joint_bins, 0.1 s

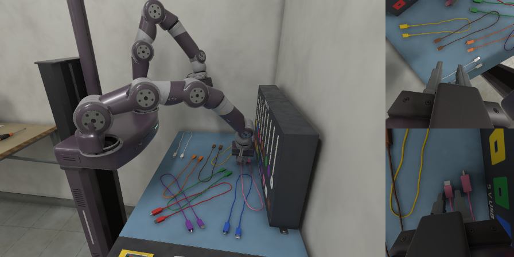R joints -28 73 9 54 33 39 -87, 527 149 17, 0 38 -92, 100 1 0, 23. L joints 30 5 6 131 23 36 -90, 340 290 256, 18 -16 -97, -68 -74 -1, 30. Torso joints 732. Base. Camera 464 -731 562, -17 90 -40, 98 17 -3

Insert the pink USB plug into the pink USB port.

128 128 128 128 128 128 128 80 128 128 128 128 128 128 128 82 128 128 128 128
